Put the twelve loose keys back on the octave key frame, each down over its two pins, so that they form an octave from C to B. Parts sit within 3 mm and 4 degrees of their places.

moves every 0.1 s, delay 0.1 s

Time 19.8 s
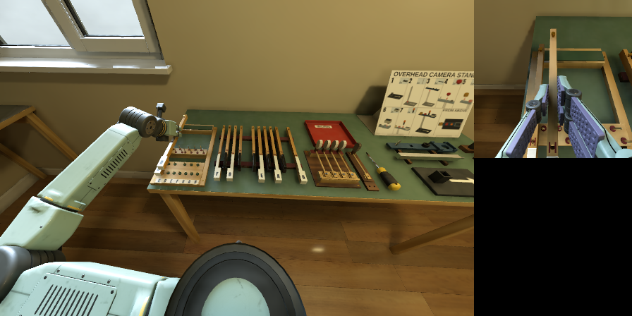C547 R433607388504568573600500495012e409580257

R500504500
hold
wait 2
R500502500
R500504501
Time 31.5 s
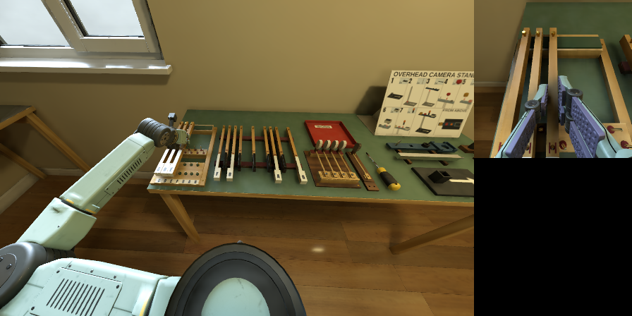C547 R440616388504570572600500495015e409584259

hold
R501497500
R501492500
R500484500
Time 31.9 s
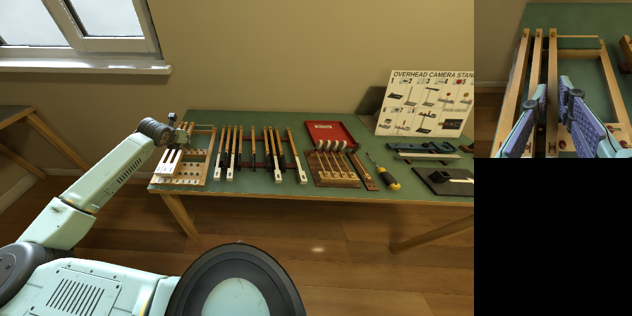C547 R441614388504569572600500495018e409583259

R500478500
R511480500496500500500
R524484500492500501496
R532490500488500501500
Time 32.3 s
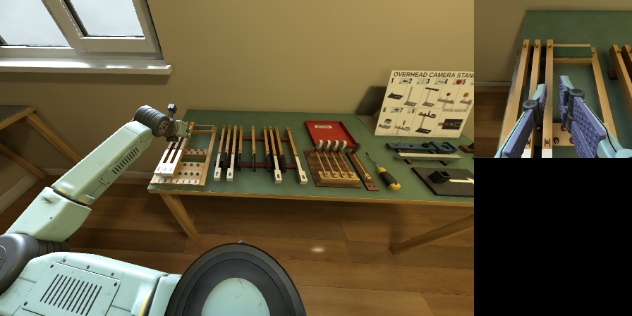C547 R446606388503573568600500495017e410575264

R535495500485500501500
R535499500483500501500
R533500500483500501500
R532501500483500500500
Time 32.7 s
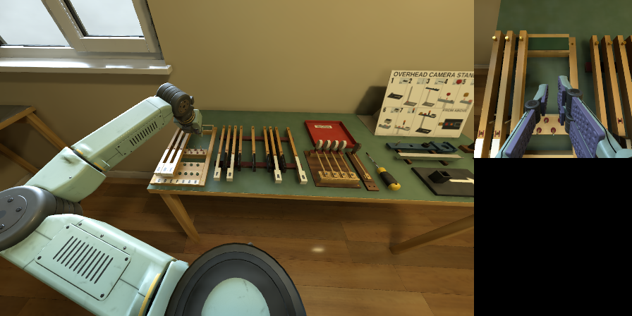C547 R461605388502588548600500495014e416564280

R532503500483500500500
R532506500484500501500
R534508500484500501500
R529513499486500501500
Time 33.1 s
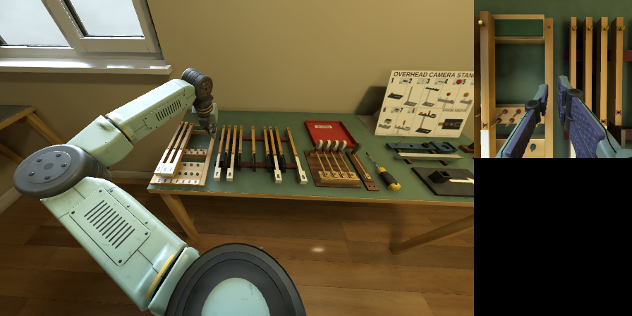C547 R475607388501597525600500495014e426558297

R523517500490500500500
R513516500494500500500
R505512500497500500500
R501506500
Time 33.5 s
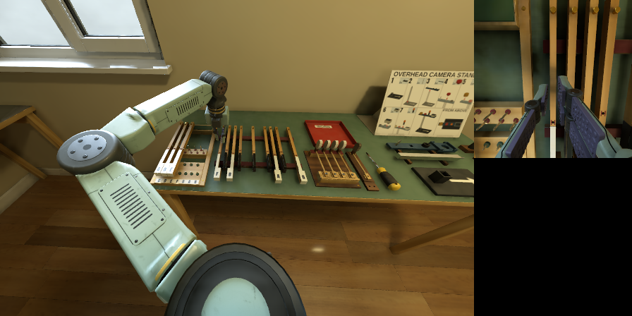C547 R482613388501599514600500495014e431559304

hold
R500500500
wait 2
R500502500
R500505500
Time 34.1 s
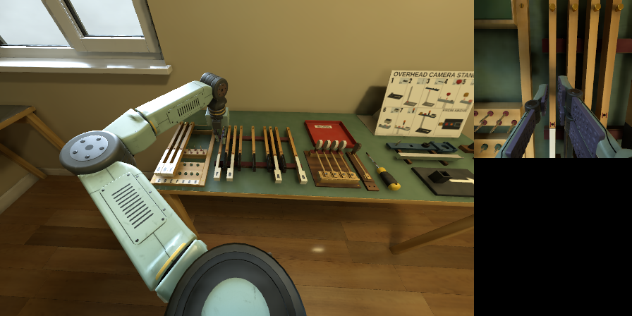C547 R482614388501599514600500495014e431560304

R500508500
R500509500
R500507500
R500504500
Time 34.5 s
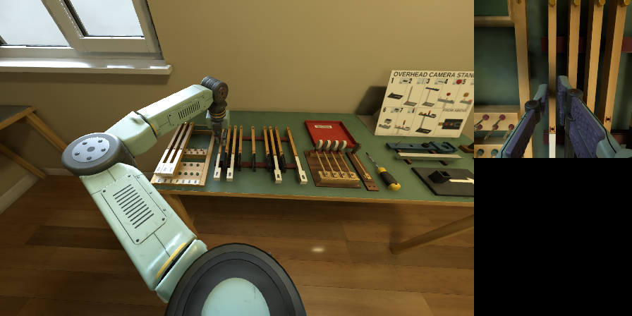C547 R482617388501599514600500495014e431561304

hold
hold
R499500500500500500486
hold
R500500500
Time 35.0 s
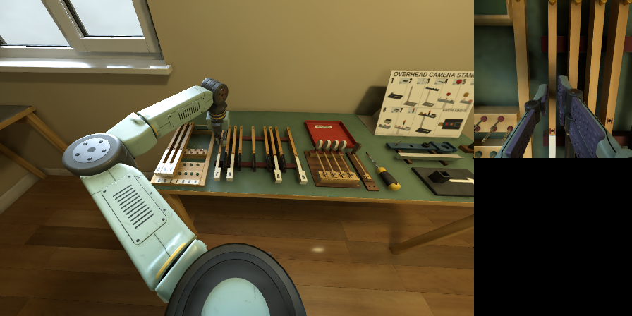C547 R482618388501599514600500495012e431562304

hold
hold
hold
hold
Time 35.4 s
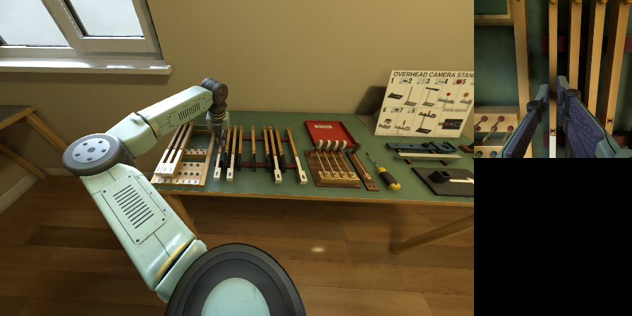C547 R482618388501599514600500495010e431562304

R500496500
R500490500
R500482500
R499474500
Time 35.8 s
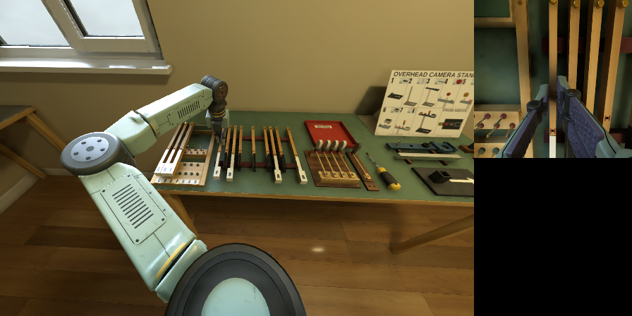C547 R482614388501599514600500495010e431560304

R491471500
R480473501
R466479502501500499500
R453486502
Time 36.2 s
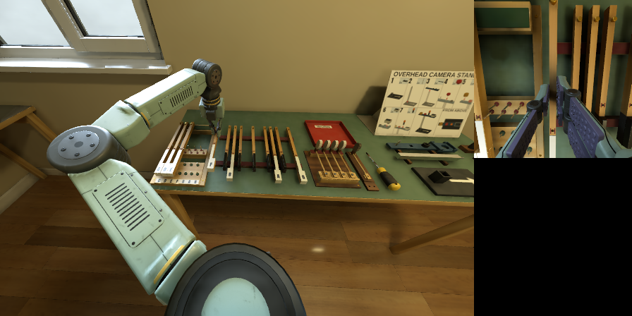C547 R473602388501599515600500495010e430555301

R447494501501500499500
R448500502502499500500
R453504502
R462507502501500500500
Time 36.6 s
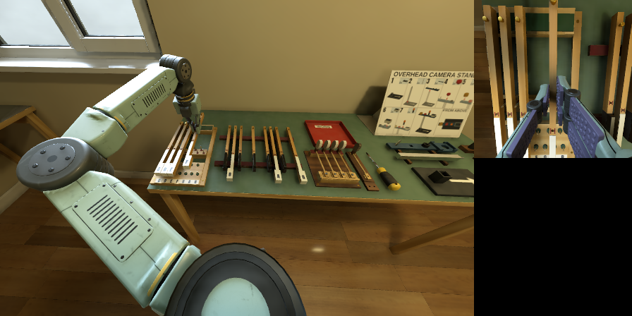C547 R451601389502599517600499495010e424557293

R475508501
R488509500
R496506500
R499504501
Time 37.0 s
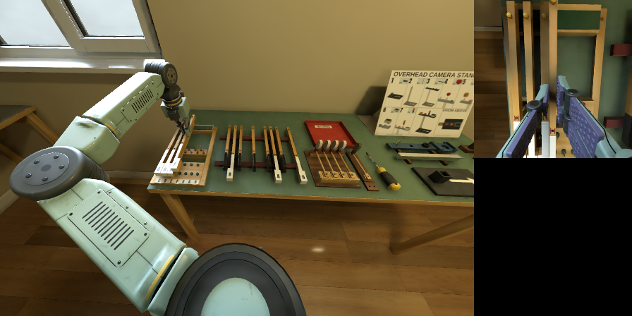C547 R444605389502598517600498495010e423559292

hold
R501502500
hold
hold
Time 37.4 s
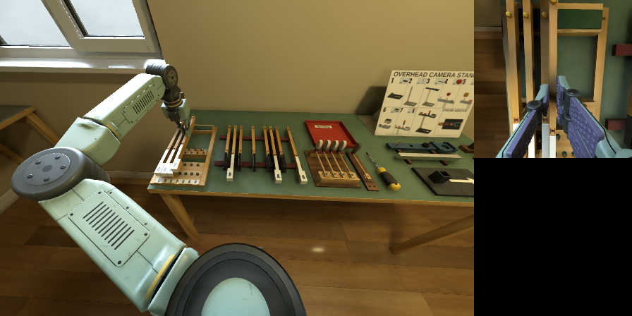C547 R444606389502598517600498495010e422560292

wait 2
R500502499
R500505499
R500506499
R500505500
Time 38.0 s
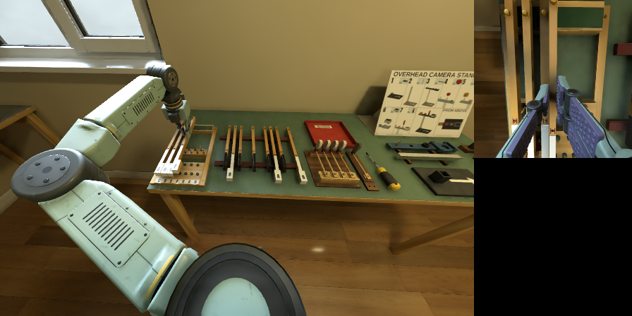C547 R444607389502598517600498495010e422560291

R500505500
R500505500
R500505500
R500504500
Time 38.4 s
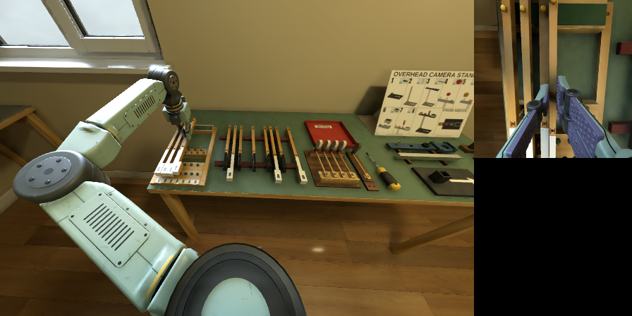C547 R444610389502598517600498495010e422561291

R500504500
R499505500
R499505500
R500504500
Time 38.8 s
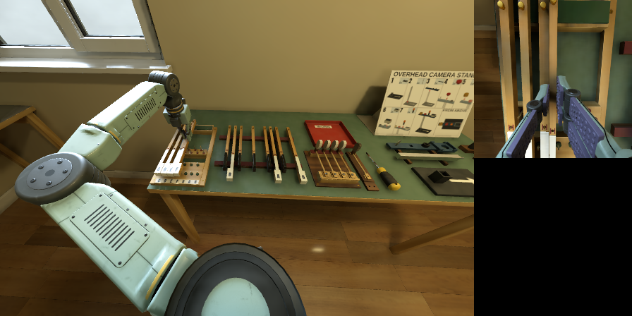C547 R444612389502598517600498495010e421562291

hold
hold
hold
R500500500500500500510
R500500500500500500506
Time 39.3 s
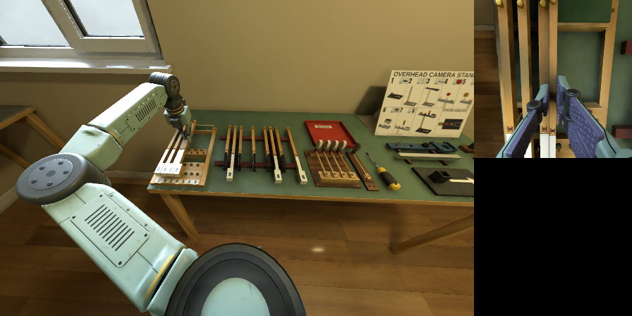C547 R444612389502598517600499495011e421563291

hold
hold
R500498500
R500494499
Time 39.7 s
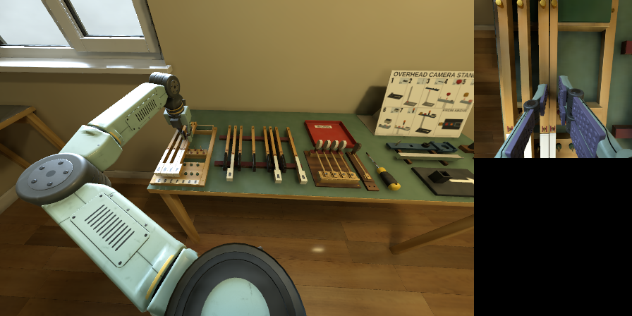C547 R444612389502598517600498495016e421563291

R503488499
R510482500501500500500
R521479500503500500500
R534482498504500500500
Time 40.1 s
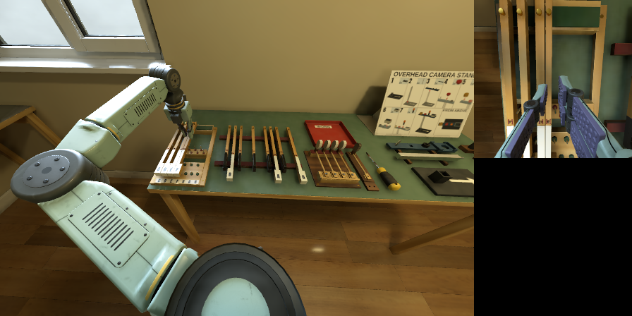C547 R449605389502598519600499495016e422559291

R545487497505500500500
R550493497506500500500
R550497497507500500500e504499506
R551499497508500499500
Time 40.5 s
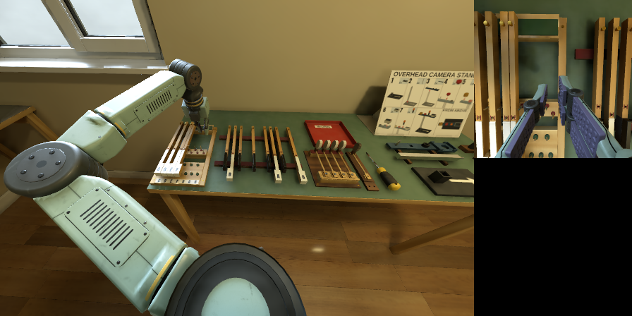C547 R469601388502596528600500495016e424556293

R552500497508501499500
R552500497508501499500
R552500497509500499500
R551500497509500499500
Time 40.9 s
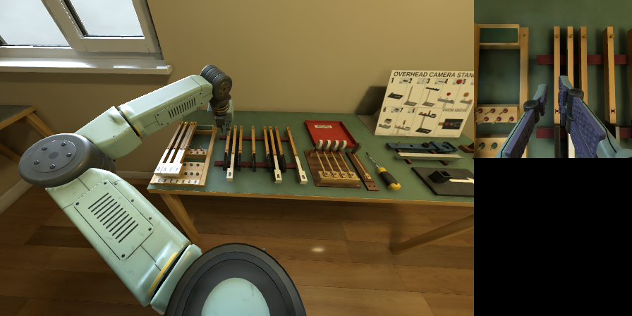C547 R492601386503591541600499495016e427554297

R551500497509500499500
R552499497509500500500
R552499497509500500500
R552500497509501499500
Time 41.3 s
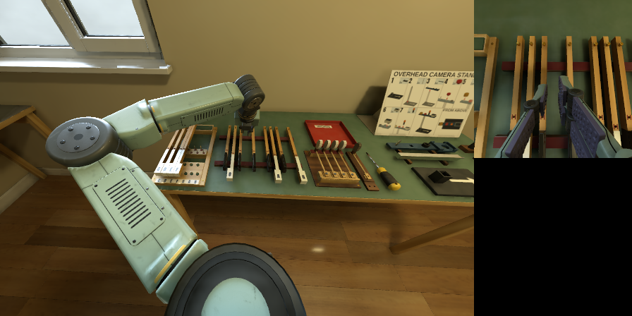C547 R515601385503585553600500495016e436551306

R551500497509501499500
R550499497509500500500
R551500496508500500500
R551501497508500499500
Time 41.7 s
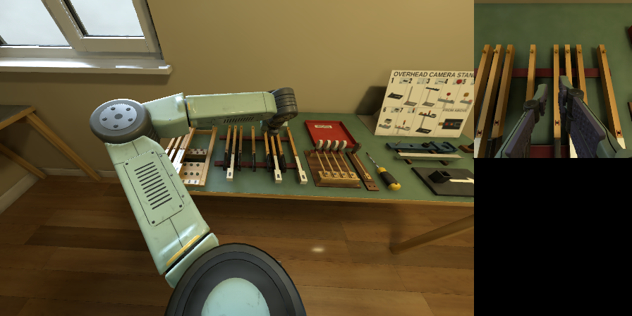C547 R538601383503577564600500495016e450548317

R550504497507500499500
R549509497506500500500
R544515497505501500500
R532520497504501500500
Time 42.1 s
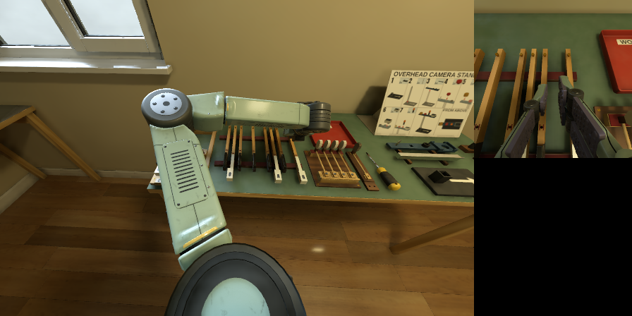C547 R559605382504571570600500495016e468549327

R520520499503500499500
R509516500502500499500
R502511500
hold
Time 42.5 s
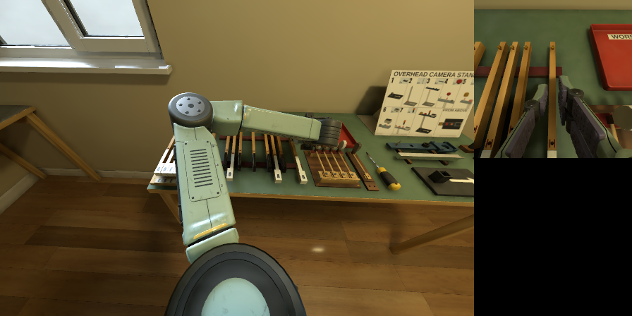C547 R564612382504569573600500495016e473553330

R500501499
hold
hold
R500503500
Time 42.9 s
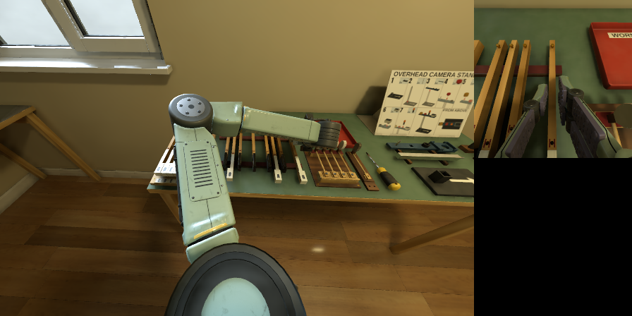C547 R564612381504569573600500494016e473553330

R499506501
R499509501
R500512500
R501513500
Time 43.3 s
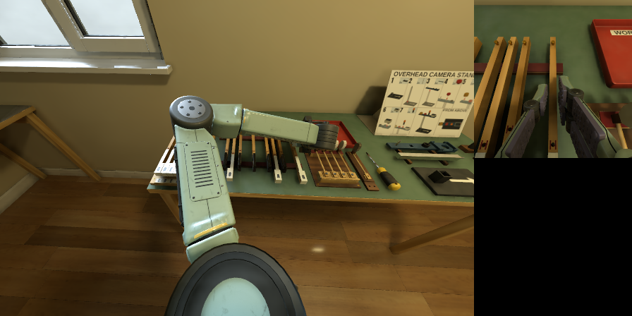C547 R564616381504569573600500494016e473555330

R500512500
R499509500
hold
R500501500
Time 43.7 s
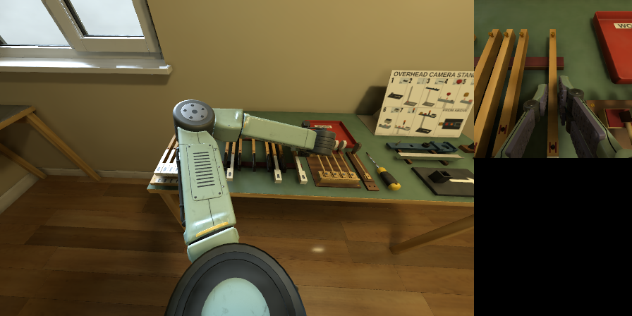C547 R564620381504569573600500494016e473558331

R500500500500500500491
hold
hold
hold
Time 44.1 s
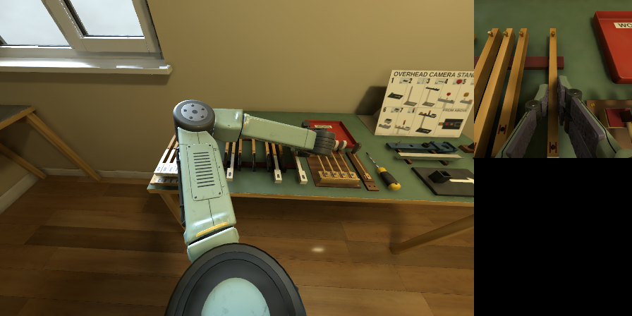C547 R564620381504569573600500494012e473558331

hold
hold
R500499500
R500495500
R500489500
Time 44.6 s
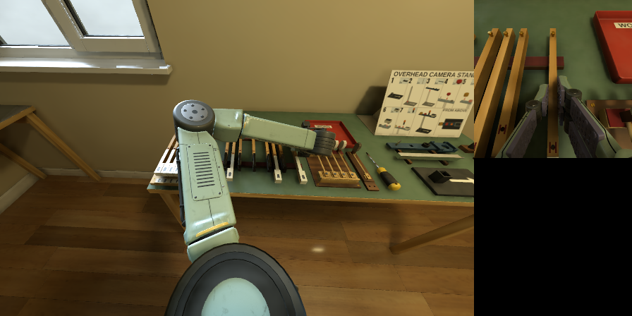C547 R564619381504569573600500494012e473557331

R500481500
R499474500
R493469500
R484468501
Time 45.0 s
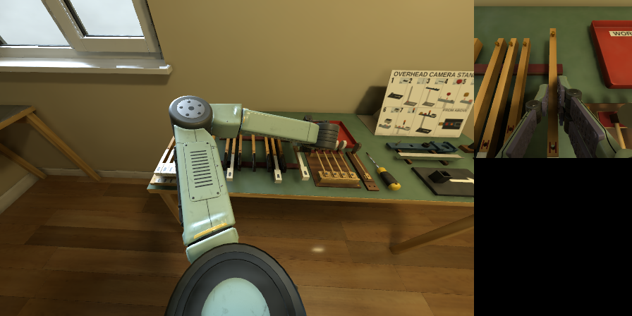C547 R563610381504569573600500494012e471552329

R469473502e470494486
R457479502e458506483
R450488502
R447494503
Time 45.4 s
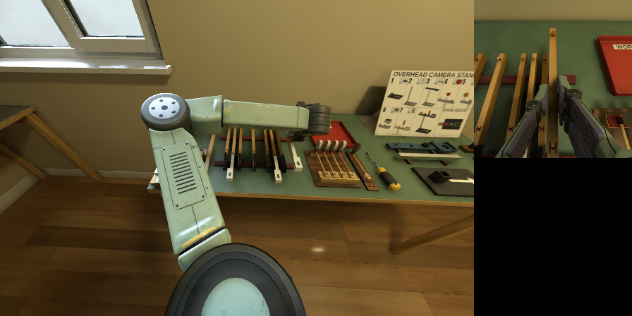C547 R548599382505569573600500494012e454552321

R447498503
R449500502
R447500502
R447500503
